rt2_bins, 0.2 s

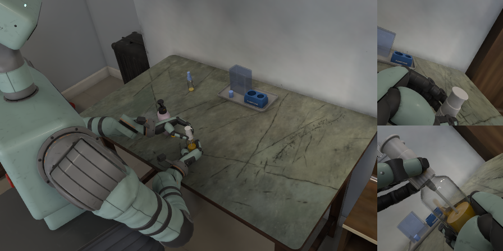R 441 72 88, 56 82 7, 82 -57 3, 0, tips -17 19 86, 17 29 65, 4 25 61. L 407 33 155, 29 -90 -32, -95 -30 -1, 14, tips 13 -25 105, 19 -51 105, 4 -53 104. Base. Camera -11 -693 887, 39 66 -64, 79 -60 -14

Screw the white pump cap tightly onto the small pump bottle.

0 124 131 128 127 128 151 254 128 128 128 128 128 128 128 128 128 128 128 129 128 127 99 255 127 131 132 128 126 130 128 126 129 128 128 128
